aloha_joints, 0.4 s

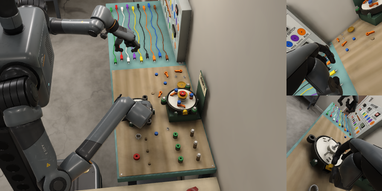R joints 10 37 -30 122 61 -69 -37, 454 -63 57, 9 10 -99, 15 98 11, 0, tips 17 36 107, 25 55 109, 6 44 64, -13 42 57. L joints -20 45 -4 142 23 -75 32, 424 300 119, 1 0 -100, -100 -1 -1, 21, tips 17 -21 108, 26 -72 109, 6 -44 75, -13 -40 66. Torso joints 725. Base. Camera 367 -922 1148, 7 67 -74, 99 -10 1
[-0.357, 0.777, -0.066, 2.485, 0.397, -1.315, 0.565, 0.22, 0.017, -0.021, 0.108, 0.026, -0.072, 0.109, 0.006, -0.044, 0.075, -0.013, -0.040, 0.066, 0.178, 0.643, -0.520, 2.134, 1.056, -1.203, -0.642, 0.00, 0.017, 0.036, 0.107, 0.025, 0.055, 0.109, 0.006, 0.044, 0.064, -0.013, 0.042, 0.057, 0.725, 0.000, 0.000, 0.000]

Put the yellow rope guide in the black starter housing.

[-0.357, 0.777, -0.066, 2.486, 0.397, -1.315, 0.565, 0.22, 0.017, -0.020, 0.108, 0.026, -0.072, 0.109, 0.006, -0.044, 0.074, -0.013, -0.040, 0.066, 0.174, 0.643, -0.526, 2.137, 1.047, -1.201, -0.639, 0.00, 0.018, 0.042, 0.104, 0.024, 0.048, 0.105, 0.006, 0.044, 0.064, -0.013, 0.041, 0.057, 0.725, 0.000, 0.000, 0.000]
